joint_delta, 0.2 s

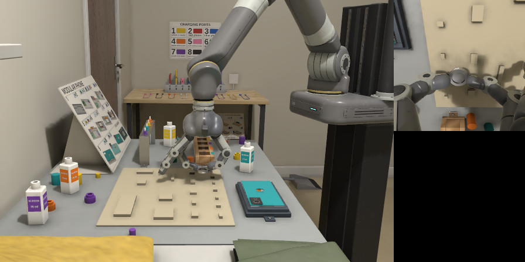R joints -28 40 -13 104 2 44 14, 575 171 40, 0 0 -100, 95 -30 0, 26, tips 0 -27 158, 30 113 166, 0 22 160, -30 113 166. Torso joints 729. Camera 914 1213 407, -29 -93 -23, -96 29 2

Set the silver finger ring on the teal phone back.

R499500500499499502501485t500501499i500500500m500497499r500500500
